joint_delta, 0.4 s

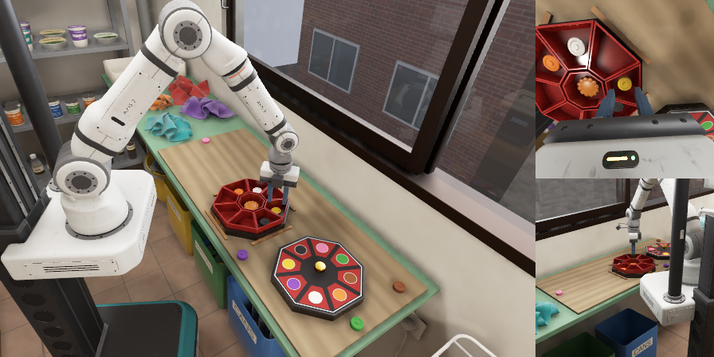R joints -12 35 110 0 34 -60, 552 105 907, 1 0 -100, 95 -31 0, 35. Torso joints 538. Base. Camera 397 -691 1601, 12 79 -61, 99 -10 6

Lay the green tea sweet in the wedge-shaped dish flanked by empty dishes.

R557500475501527406510
